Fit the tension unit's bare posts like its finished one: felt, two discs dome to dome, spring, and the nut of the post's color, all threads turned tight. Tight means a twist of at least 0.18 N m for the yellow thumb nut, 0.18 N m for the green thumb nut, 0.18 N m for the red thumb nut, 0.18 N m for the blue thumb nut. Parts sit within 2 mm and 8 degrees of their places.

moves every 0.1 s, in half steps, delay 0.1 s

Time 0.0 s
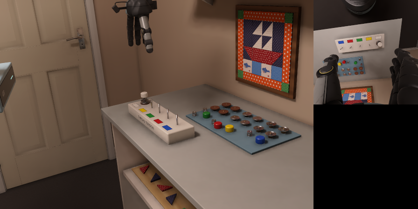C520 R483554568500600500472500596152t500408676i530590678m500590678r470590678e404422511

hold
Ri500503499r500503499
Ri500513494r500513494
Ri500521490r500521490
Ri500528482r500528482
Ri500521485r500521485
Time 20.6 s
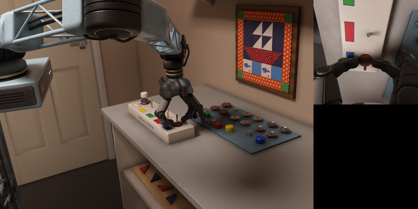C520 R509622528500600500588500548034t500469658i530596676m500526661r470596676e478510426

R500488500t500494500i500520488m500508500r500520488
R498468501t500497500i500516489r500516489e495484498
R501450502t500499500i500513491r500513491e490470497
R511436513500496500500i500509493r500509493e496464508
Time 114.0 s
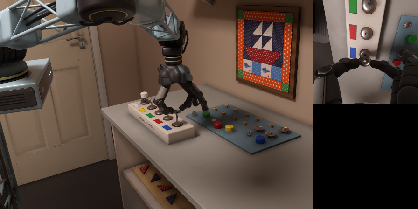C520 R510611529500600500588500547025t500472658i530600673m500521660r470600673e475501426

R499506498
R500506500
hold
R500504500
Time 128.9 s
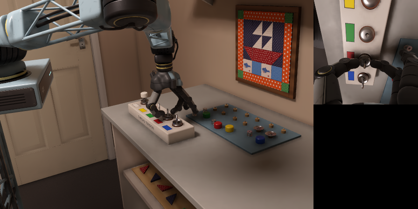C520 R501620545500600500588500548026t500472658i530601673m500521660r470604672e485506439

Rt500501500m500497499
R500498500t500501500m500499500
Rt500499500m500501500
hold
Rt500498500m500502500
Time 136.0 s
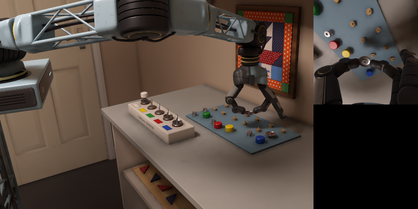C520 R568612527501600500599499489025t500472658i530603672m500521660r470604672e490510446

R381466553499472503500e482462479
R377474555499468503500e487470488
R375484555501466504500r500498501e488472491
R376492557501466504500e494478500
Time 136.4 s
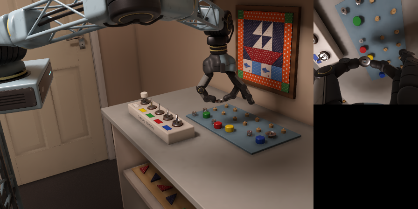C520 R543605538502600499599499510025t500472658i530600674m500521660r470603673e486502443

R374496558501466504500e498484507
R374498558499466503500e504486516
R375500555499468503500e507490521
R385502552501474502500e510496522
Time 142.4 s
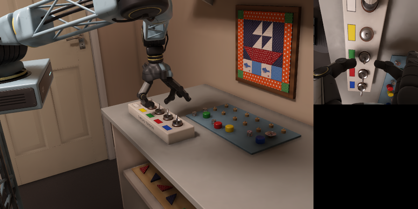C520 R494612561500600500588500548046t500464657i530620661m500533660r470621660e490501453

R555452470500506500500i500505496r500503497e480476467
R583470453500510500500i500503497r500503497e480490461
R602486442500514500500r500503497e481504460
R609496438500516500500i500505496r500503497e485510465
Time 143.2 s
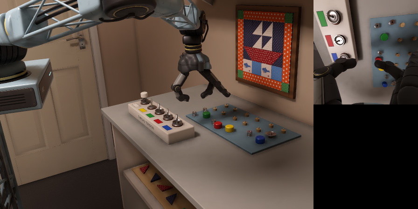C520 R533605539499600501596501528046t500464657i530625657m500533660r470616664e485502440

R610510439499522498500r500505496e506524498
R610512439499522498500e507524502
R608514440499520498500e512528509
R606518441499518498500r500505496e513530512
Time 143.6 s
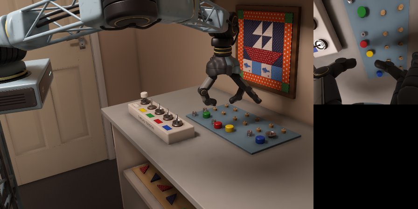C520 R557607526499600501599501513046t500464657i530624657m500533660r470620661e486508440

R606526441499518496500r500505496e517534519
R603532444499516496500e519540523
R591534452499514496500e520540527
R575532460499510496500e518536526
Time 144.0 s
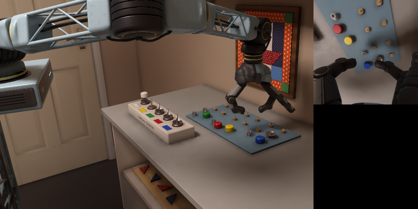C520 R578613514499600501600501501046t500464657i530625657m500533660r470624657e490517445

R558528471499506496500e515528524
R539528480499504498500e511524519
R526524489e510520516
R513518495e505514507
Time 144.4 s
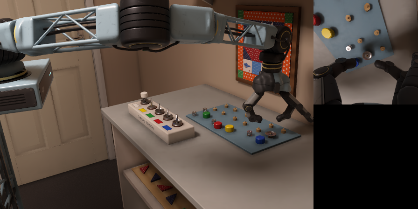C520 R587619509499600501600501498046t500464657i530625657m500533660r470625657e493522449

R506512498e500510500
R501508497
R502506499
hold
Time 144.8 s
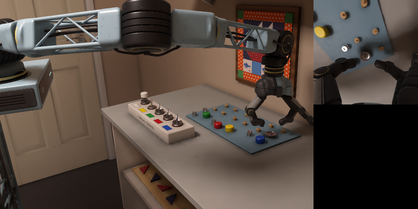C520 R588621508500600500600500498046t500464657i530625657m500533660r470625657e493524449

hold
hold
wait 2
R498514501
R498530501
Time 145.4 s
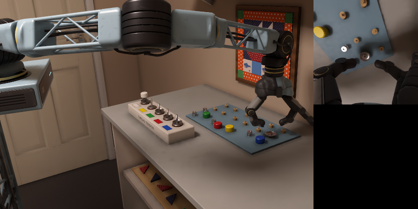C520 R588622508500600500600500498046t500464657i530625657m500533660r470625657e493524449

R498534501
R500526500
R500518500
R500514500
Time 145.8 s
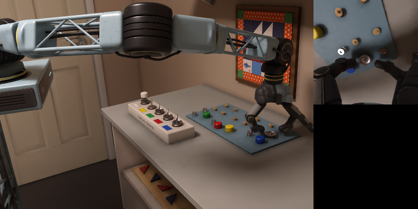C520 R588628508500600500600500498046t500464657i530625657m500533660r470625657e493527450

R500510500
hold
hold
R498500501
hold
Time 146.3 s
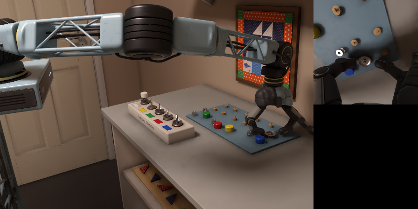C520 R588629508500600500600500498046t500464657i530625657m500533660r470625657e493528450

R500500500
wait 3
Rt500503500m500497500
Rt500504500m500495500
hold
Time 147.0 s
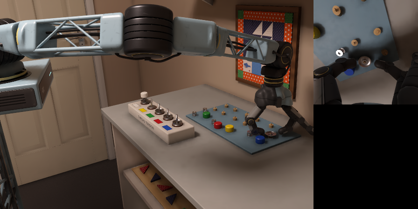C520 R588630508500600500600500498043t500465657i530625657m500531660r470625657e493528450

Rt500504500m500495500
Rt500505500m500495500
Rt500505500m500495500
Rm500495500
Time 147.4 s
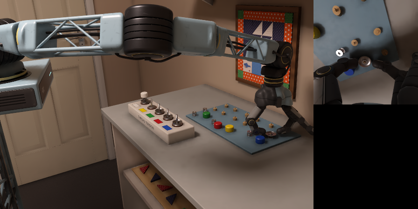C520 R588630508500600500600500498032t500470658i530625657m500525660r470625657e493528450

Rt500503500m500495500
Rt500503500m500495500
Rt500500499i500499501m500498499r500499501
Rt500501499i500494505m500496498r500494505
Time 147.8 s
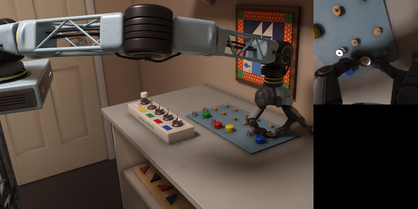C520 R588629508500600500600500498027t500472658i530624657m500522660r470625657e493528450

Ri500493506r500493506
R500500500t500503499i500492506m500496499r500493506
R500496500i500492506r500492506
R500492500i500492506m500496499r500492506e499502496
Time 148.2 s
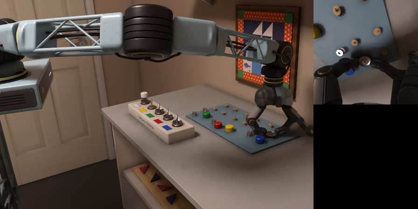C520 R588629508500600500600500498026t500472657i530616664m500521659r470617663e493527450

R500488500t500504499i500492505r500492506
R498478501i500492505r500492505
R496458501i500492505
R479444514500498500500i500493504m500495498e491462486
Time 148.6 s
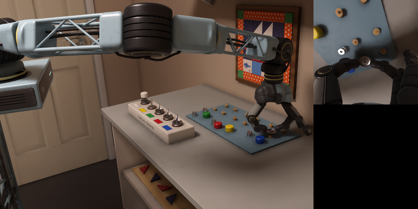C520 R588624509500600500600500498025t500473658i530607670m500521660r470607670e493525449

R450440533500496500500t500503499i500493504r500496502e485454476
R423444551498492501500r500495503e482448474
R404450564498490501500e481446477
R393460570501486502500e482452479
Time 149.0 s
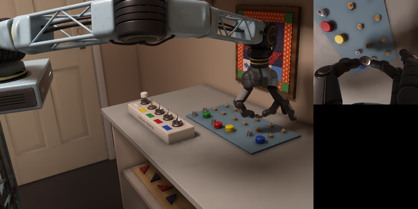C520 R573613518501600499600499503025t500473658i530600673m500521660r470602673e489514444

R390466573501484502500e484456485
R390472573501482502500e490462495
R389478576501482504500e494470502
R389484576501480504500e496472508
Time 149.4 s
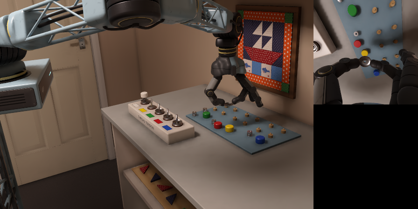C520 R550606534501600500599499515025t500473658i530600674m500521660r470601674e487505442

R387488576501480502500e501478515
R387490576501480502500e505482520
R387494576501480502500e509486526
R386498575501480502500e512488534
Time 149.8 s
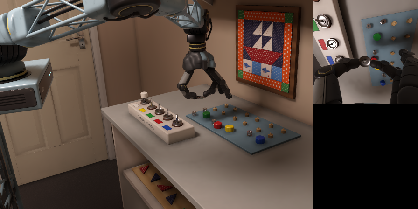C520 R530604547501600500596499528025t500473658i530600674m500521660r470601674e487501445

R387500576501480502500e515492541
R389498576501482502500e518492549
R389500576501484504500e520494556
R397502569501486502500e520496561
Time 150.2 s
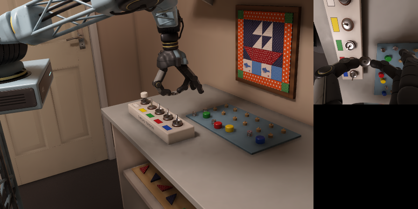C520 R503604565501600500591499542025t500473658i530600674m500521660r470601674e491498457

R411506560501488502500e518502555
R430510546501492502500e515504548
R450518533501496502500e513512538
R469522520501498502500e511516524
